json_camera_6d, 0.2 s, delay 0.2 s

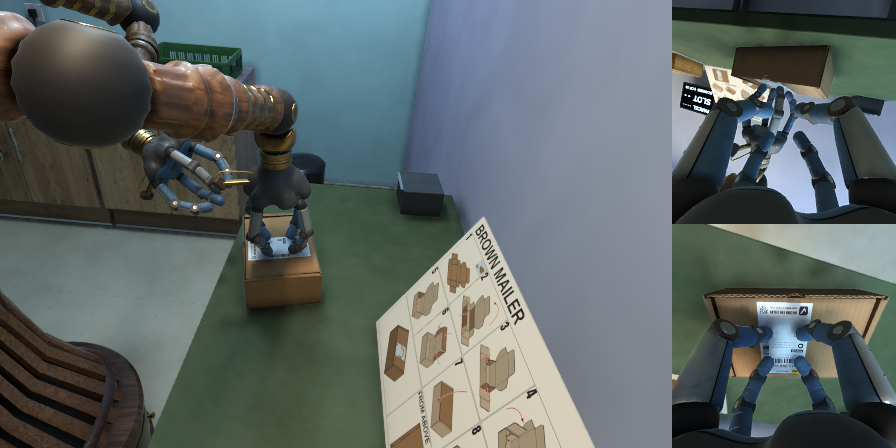R -120 34 948, -4 83 56, 56 -44 70, 52, tips 0 -36 179, 36 1 179, 0 36 179, -36 0 179. L -262 -66 981, 82 57 -4, -17 32 93, 48, tips 0 34 179, 34 0 178, 0 -34 179, -34 0 179. Base. Camera 1453, 6 -83 -55
{"right": {"position": [-0.120, 0.034, 0.948], "rotation": [-0.827, -0.341, 0.448, 0.561, -0.444, 0.699], "gripper": 0.052, "thumb": [0.000, -0.036, 0.179], "index": [0.036, 0.001, 0.179], "middle": [0.000, 0.036, 0.179], "ring": [-0.036, 0.000, 0.179]}, "left": {"position": [-0.262, -0.066, 0.981], "rotation": [-0.546, 0.759, -0.355, -0.168, 0.316, 0.934], "gripper": 0.048, "thumb": [0.000, 0.034, 0.179], "index": [0.034, 0.000, 0.178], "middle": [0.000, -0.034, 0.179], "ring": [-0.034, 0.000, 0.179]}, "base": [0.000, 0.000, 0.000]}

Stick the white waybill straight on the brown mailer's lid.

{"right": {"position": [-0.148, 0.032, 0.940], "rotation": [-0.827, -0.345, 0.444, 0.560, -0.438, 0.703], "gripper": 0.051, "thumb": [0.000, -0.035, 0.178], "index": [0.036, 0.000, 0.179], "middle": [0.000, 0.035, 0.179], "ring": [-0.035, 0.000, 0.179]}, "left": {"position": [-0.263, -0.067, 0.980], "rotation": [-0.546, 0.759, -0.354, -0.167, 0.316, 0.934], "gripper": 0.048, "thumb": [0.000, 0.034, 0.179], "index": [0.034, 0.000, 0.178], "middle": [0.000, -0.034, 0.179], "ring": [-0.034, 0.000, 0.179]}, "base": [0.000, 0.000, 0.000]}
